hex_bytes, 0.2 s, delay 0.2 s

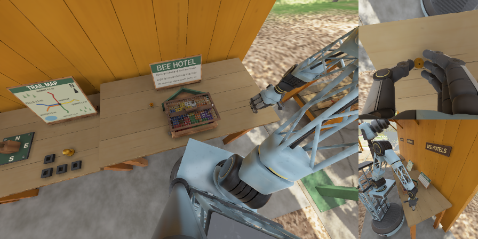R 528 695 408, -6 100 -1, -100 -6 -8, 22, tips 0 -22 175, 30 19 177, 0 24 178, -30 19 177. Base. Camera 760, 0 91 42, 100 0 0

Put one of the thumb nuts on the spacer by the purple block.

7CD98578981281B65EF3E800815804800800800800800800800800800800800800
